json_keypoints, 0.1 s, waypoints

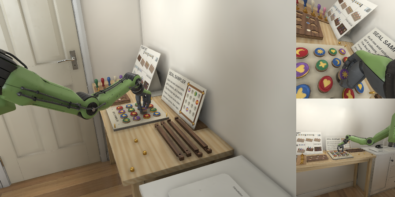R 717 -55 44, 0 0 -100, 97 23 0, 32, tips 14 21 125, 25 68 126, 6 69 125, -10 42 56. Base. Camera -55 -847 561, 66 64 -39, 67 -74 -7
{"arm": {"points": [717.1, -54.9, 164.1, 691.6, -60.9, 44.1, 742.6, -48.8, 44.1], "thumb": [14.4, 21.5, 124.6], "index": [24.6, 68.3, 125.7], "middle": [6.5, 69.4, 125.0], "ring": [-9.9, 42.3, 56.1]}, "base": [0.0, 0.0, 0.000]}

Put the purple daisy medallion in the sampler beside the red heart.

{"arm": {"points": [716.7, -54.8, 153.7, 697.8, -59.1, 33.8, 735.0, -50.6, 33.7], "thumb": [16.8, 38.1, 121.1], "index": [22.6, 59.3, 122.7], "middle": [6.2, 62.3, 122.5], "ring": [-9.9, 42.8, 55.6]}, "base": [-0.1, 0.0, 0.000]}
